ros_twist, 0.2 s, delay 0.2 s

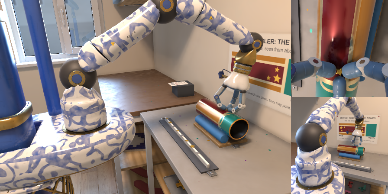R 576 -50 113, -25 7 -97, 88 -41 -25, 10, tips 0 -14 133, 11 6 133, -11 6 132. Base. Camera 104 -671 429, 23 92 -32, 96 -26 -6

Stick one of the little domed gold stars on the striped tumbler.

twist: {linear: {x: 0.002, y: 0.002, z: 0.018}, angular: {x: 0.00, y: 0.00, z: 0.00}}
gripper: {position: 0.014}
thumb: {thumb_x: 0.000, thumb_y: 0.000, thumb_z: 0.000}
index: {index_x: 0.000, index_y: 0.000, index_z: 0.000}
middle: {middle_x: 0.000, middle_y: 0.000, middle_z: 0.000}
cmd_vel: {linear: {x: 0.000, y: 0.000}, angular: {z: 0.00}}
